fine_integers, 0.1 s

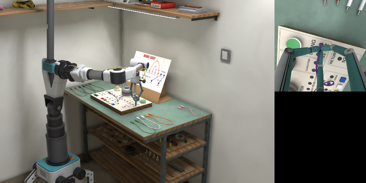R 460 -438 901, 1 0 -100, -91 42 -1, 1, tips 0 -7 199, 7 4 199, -5 3 199. Base. Camera -1495 -2255 1935, 69 64 -34, 68 -74 0
45958,-43825,90068,-16810,26449,-100,127,0,-706,19906,720,361,19906,-517,302,19920,0,0,0

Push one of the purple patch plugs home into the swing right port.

45862,-43889,88265,-16832,26498,-47,0,0,188,19595,-526,-294,19407,685,-365,19423,-3,-8,1
